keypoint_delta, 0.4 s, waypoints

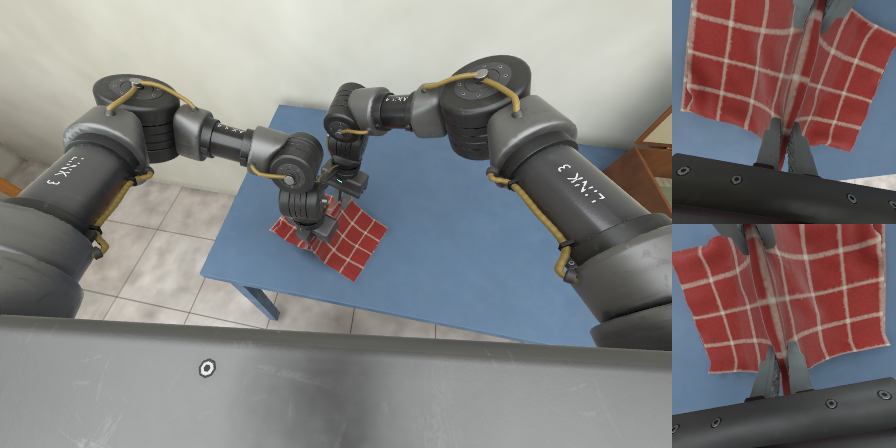R 15 620 423, -6 99 -11, -86 0 51, 11. L -45 620 324, 8 98 15, 86 1 -50, 10. Base. Head 3 60. Camera 696, 0 87 50, 100 0 0

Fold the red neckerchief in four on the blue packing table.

R501457499494500502503500497 L500458500496500502505500497 B500500500
